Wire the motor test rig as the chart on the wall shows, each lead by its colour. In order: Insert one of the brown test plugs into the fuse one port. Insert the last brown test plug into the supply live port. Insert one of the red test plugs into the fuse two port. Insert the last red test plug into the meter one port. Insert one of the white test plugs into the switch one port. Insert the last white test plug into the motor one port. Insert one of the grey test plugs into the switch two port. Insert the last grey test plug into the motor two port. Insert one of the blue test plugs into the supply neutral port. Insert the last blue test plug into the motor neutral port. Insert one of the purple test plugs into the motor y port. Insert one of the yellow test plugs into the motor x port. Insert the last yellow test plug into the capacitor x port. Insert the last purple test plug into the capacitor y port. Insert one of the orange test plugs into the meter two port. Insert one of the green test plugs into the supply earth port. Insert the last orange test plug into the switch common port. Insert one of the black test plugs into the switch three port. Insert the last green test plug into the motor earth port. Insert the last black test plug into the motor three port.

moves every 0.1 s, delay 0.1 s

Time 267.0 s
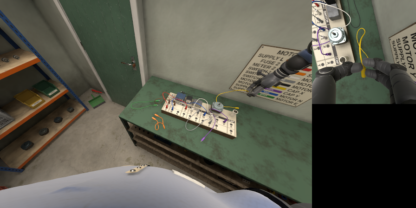C552 R663626375481596520569499573001t500485659i515505660m485513661e692534247

R499415486509505510500t500507496e506498459
R498415486509505510500e504500465
R498416486509505510500e503502469
R497420487509504510500e502501472
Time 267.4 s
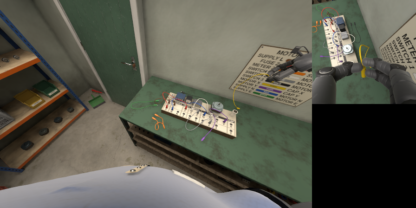C552 R663589369470588536575499566001t500486659i515504660m485513661e694534230

R498422488510504510500e501502475
R498427488510505509500e501504477
R498432489510505508500e501505479
R497437490510504508500e500504483
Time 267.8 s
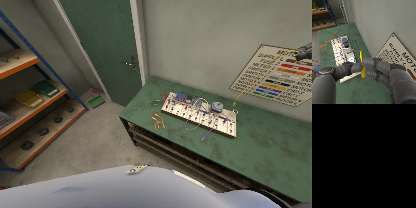C552 R662556364462577551580499561001t500486659i515504660m485513661e694534220

R497446492510504508500
R497456494509504507500
R498474497505502504500
hold
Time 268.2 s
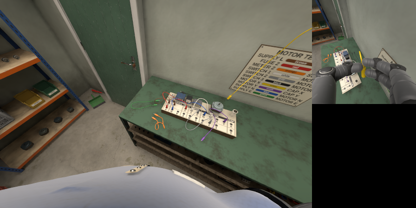C552 R662534362458565563583500556001t500486659i515504660m485513661e694536215

hold
R498499499
hold
R498498498501500500500
